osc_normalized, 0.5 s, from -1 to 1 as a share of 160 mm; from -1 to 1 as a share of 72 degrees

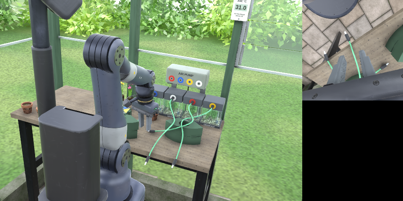R 331 -21 149, 10 -3 -99, 34 94 0, 29. Base. Camera -680 -376 746, 87 29 -41, 35 -94 7

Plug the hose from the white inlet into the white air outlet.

[0.017, 0.051, -0.393, -0.002, -0.003, 0.000, 0.47, 0.000, 0.000, 0.000]
